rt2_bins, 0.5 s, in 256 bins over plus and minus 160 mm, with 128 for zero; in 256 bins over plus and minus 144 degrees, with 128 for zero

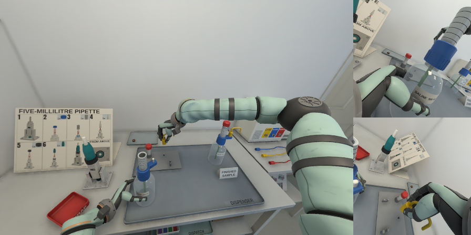R 575 -190 202, 1 1 -100, 87 50 1, 10, tips 13 29 104, 18 53 105, 4 49 105. L 474 -70 68, -11 -96 -26, -99 11 0, 75, tips 13 3 105, 18 -86 105, 4 -83 106. Base. Head -25 18. Camera 181 -40 542, 79 -40 -47, -41 -91 8

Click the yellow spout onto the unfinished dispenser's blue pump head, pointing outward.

0 68 176 155 127 128 135 255 128 128 128 128 128 128 128 128 128 128 128 128 128 128 128 66 128 128 128 128 128 128 128 128 128 128 128 128 128 128
